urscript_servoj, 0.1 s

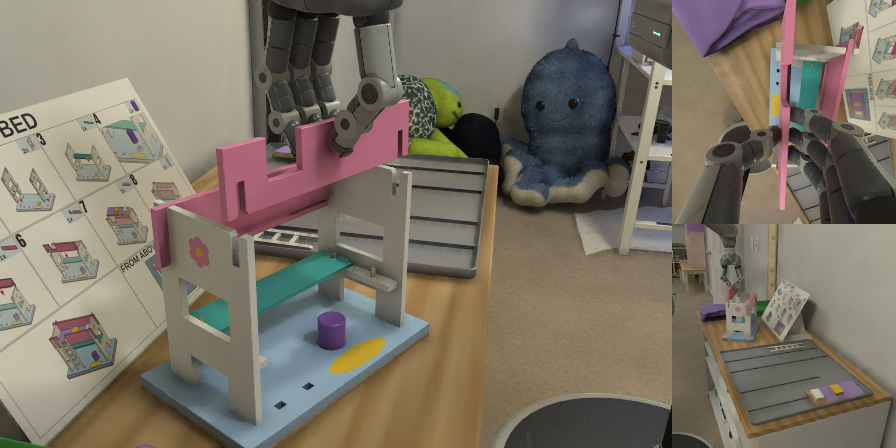R joints -73 48 -45 87 16 69 31, 524 418 277, 5 -2 -100, 86 -50 5, 3, tips 0 -14 175, 30 12 178, 0 13 177, -30 13 178. Torso joints 836. Base. Camera 415 998 429, 16 -91 -39, -98 -18 1
servoj([-1.2699, 0.8412, -0.7839, 1.5129, 0.2763, 1.1964, 0.5474])
rq_move(249)
set_thumb([0.000, -0.014, 0.175])
set_index([0.030, 0.012, 0.178])
set_middle([0.000, 0.013, 0.177])
set_ring([-0.030, 0.013, 0.178])
set_torso([0.836])
set_base([0.000, 0.000, 0.0000])

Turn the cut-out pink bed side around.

servoj([-1.2696, 0.8455, -0.7818, 1.5150, 0.2825, 1.1864, 0.5506])
rq_move(255)
set_thumb([0.000, -0.002, 0.170])
set_index([0.030, 0.005, 0.175])
set_middle([0.000, 0.008, 0.176])
set_ring([-0.030, 0.006, 0.176])
